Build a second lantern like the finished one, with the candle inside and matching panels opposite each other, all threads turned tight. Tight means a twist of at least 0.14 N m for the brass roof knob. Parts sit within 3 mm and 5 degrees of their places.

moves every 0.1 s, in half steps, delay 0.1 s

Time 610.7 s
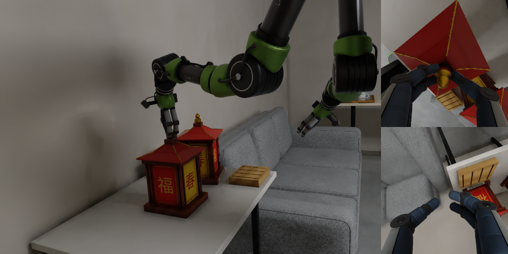C511 R612583582443576532437485423016t500483645i512516647m488516647e608519470 L476561525504600500467501595019t500518645i512483646m488481646e535512443

L502498496501598503500t500496498m500505498
L504498497501614503500
L503498499502622501500
L503498499504626502500i500503499
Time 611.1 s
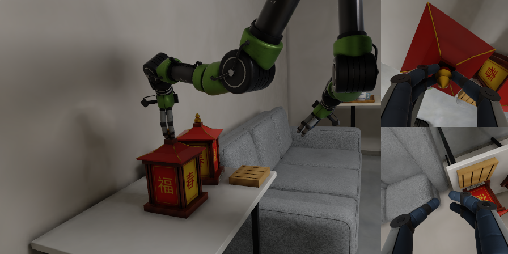C511 R612583582443576532437485423016t500483645i512516647m488516647e607519470 L477561525502600498524501597019t500519645i512483646m488482646e529507446

L501498498504626500500m500504499
L502496496504626500500
L502496496503626499500
L502498496503622499500
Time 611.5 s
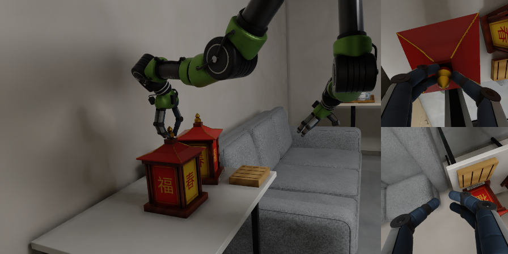C511 R612583582443576532437485423016t500483645i512516647m488516647e607519470 L477561525500600499583500555019t500519645i512483646m488482646e520497454

L504496497503608499500
L504496497503586499500
L504496497503554499500
hold
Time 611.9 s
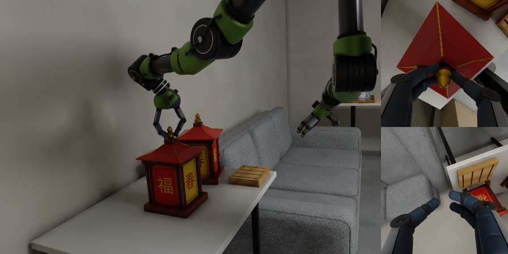C511 R612583582443576532437485423016t500483645i512516647m488516647e607519470 L477561525500600500600500498020t500519645i512483646m488482646e516487462

L502496496500508500500
hold
hold
hold
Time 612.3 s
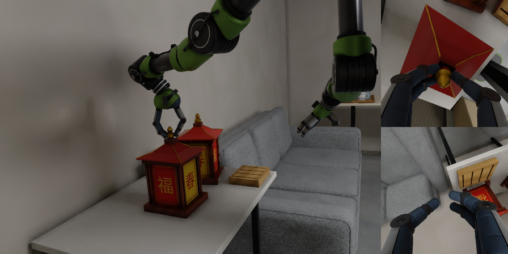C511 R612583582443576532437485423016t500483645i512516647m488516647e607519470 L477561525501600500600499491020t500519645i512483646m488482646e515486463

L501498498500484500500t500498500i500501500m500502500
L501498498500464500500t500501500i500501500m500501500
L501498498501432503500t500501500i500498500m500499500
L501498498501406503500t500501500m500498500
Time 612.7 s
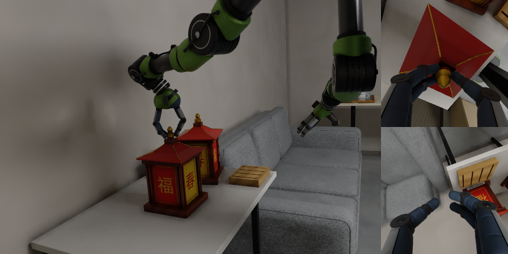C511 R612583582443576532437485423016t500483645i512516647m488516647e607519470 L477561525501600500600499503021t500521645i512483646m488481646e517490460

L502498496502388501500
L501498498503382499500m500499500
L501498498501380498500
L501498498501380498500
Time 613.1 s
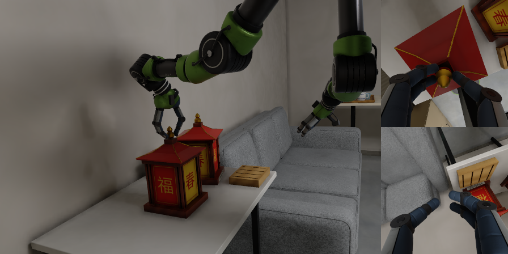C511 R612583582443576532437485423016t500483645i512516647m488516647e607519470 L477561525499600500578501563024t500521645i512481646m488480646e524502450

L501498498500378500500
L502498496502378501500
L501498498502378501500
L503498499502382501500
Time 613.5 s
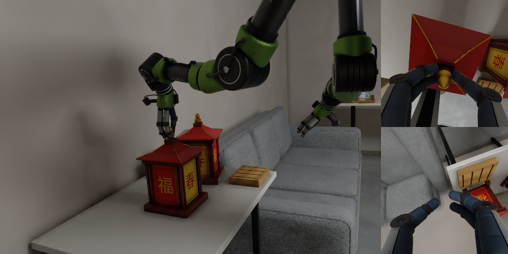C511 R612583582443576532437485423016t500483645i512516647m488516647e607519470 L476561525500600499517501599024t500521645i512481646m488480646e533511443

L501498498502398501500
L502498501502418501500i500499500
L500498500502450501500i500498500
L502498501502476501500t500501500
